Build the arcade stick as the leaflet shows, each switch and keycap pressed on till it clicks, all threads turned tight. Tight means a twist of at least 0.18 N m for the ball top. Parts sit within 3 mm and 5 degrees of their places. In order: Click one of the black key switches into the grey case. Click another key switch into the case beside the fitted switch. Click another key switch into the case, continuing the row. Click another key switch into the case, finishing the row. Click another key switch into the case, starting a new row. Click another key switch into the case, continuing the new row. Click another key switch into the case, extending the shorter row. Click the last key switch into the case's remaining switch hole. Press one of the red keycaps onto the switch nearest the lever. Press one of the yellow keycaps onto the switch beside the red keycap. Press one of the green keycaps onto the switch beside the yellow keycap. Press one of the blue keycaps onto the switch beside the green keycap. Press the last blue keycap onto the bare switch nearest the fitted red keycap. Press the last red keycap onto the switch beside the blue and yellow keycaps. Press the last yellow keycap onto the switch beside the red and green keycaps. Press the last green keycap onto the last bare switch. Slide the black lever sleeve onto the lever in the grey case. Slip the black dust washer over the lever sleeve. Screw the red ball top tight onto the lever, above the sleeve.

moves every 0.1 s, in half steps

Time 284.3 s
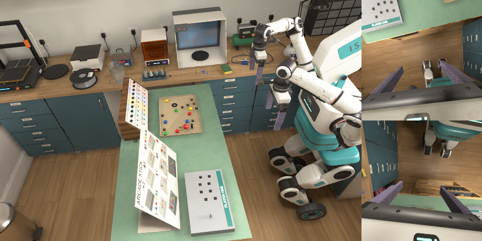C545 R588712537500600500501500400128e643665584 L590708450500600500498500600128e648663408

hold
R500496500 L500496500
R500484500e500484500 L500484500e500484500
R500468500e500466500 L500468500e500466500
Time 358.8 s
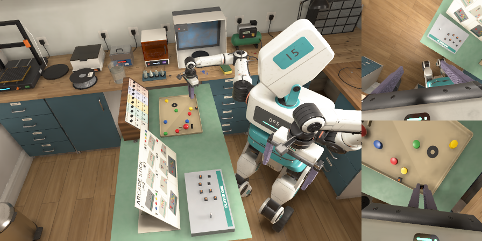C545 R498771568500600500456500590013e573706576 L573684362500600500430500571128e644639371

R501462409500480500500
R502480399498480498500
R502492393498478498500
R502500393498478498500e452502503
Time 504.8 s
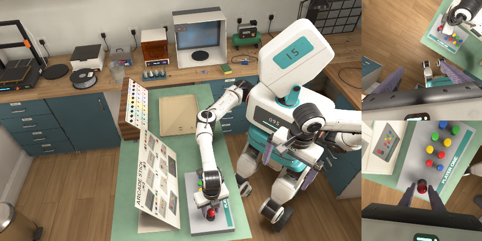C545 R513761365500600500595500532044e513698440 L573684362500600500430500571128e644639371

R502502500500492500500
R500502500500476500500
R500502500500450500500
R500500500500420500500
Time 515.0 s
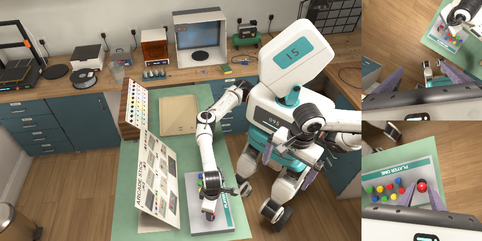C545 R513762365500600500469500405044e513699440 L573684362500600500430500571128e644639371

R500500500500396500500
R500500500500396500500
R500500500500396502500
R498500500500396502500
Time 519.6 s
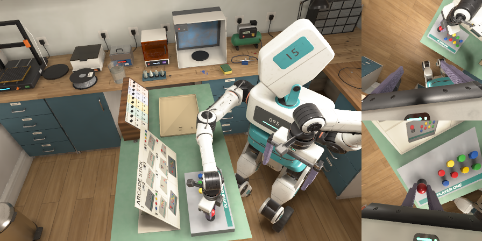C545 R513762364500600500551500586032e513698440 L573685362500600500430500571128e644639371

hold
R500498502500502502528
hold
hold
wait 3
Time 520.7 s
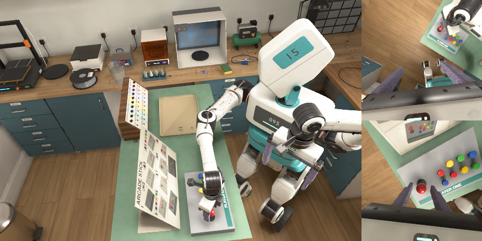C545 R513762365500600500552500586060e513698440 L573684362500600500430500571128e644639371

R500490500
R500472500
R500448500
R500428504500498498500
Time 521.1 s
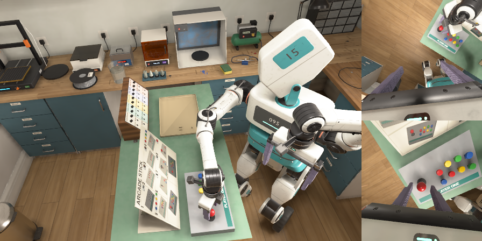C545 R513757365500600500552500585060e514695440 L573684362500600500430500571128e644639371

R498420516500492498540
R491424535500482500500
R489440551500474500500
R488458559500470500500
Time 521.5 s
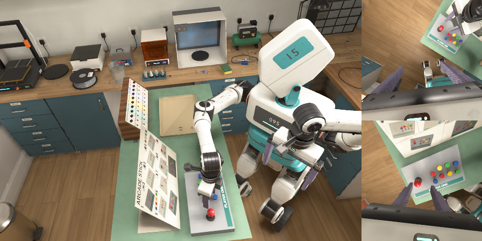C545 R512739372500600499541501591069e509687446 L573684362500600500430500571128e644639371

R488474561502468500500e457496552
R488484563502468500500e459504550
R488490558502472500500e465498552
R489490547502476500500e476486545
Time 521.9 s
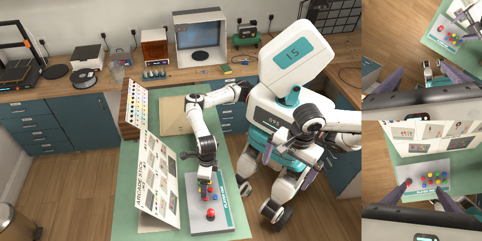C545 R509735385499600499518501598100e500686458 L573684362500600500430500571128e644639371

R495492531502484498500e487484529
R499498514
R498500502500498500500
R500502500
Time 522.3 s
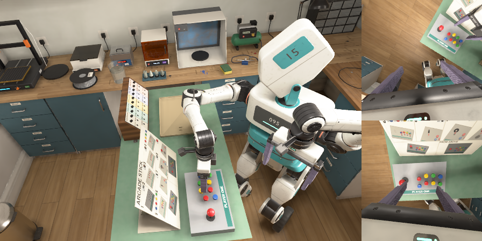C545 R508734389500600500511500599100e498684462 L573685362500600500430500571128e644639371

hold
hold
hold
hold
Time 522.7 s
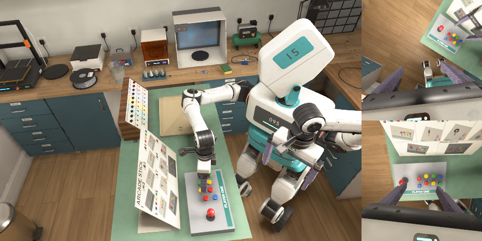C545 R508734389500600500511500599100e498684462 L573684362500600500430500571128e644639371

hold
hold
hold
hold
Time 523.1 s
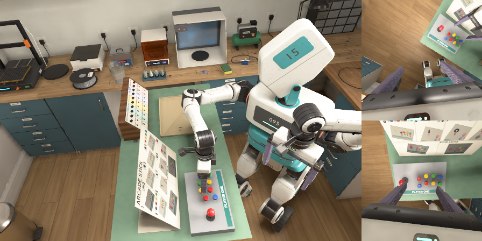C545 R508734389500600500511500599100e498684462 L573684362500600500430500571128e644639371

done
